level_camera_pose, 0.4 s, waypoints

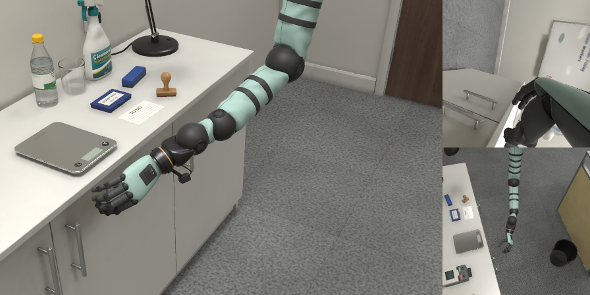R -240 818 1043, -88 47 12, -13 0 -99, 46, tips 15 16 124, 23 77 126, 5 77 125, -14 78 122, -35 78 109. Base. Camera 1575, 1 54 84, 100 -2 0
R440704511412547512487500401046t500500500i500500500m500500500r500500500l500500500 B500500500

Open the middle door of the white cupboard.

R440729511412547512487500401046
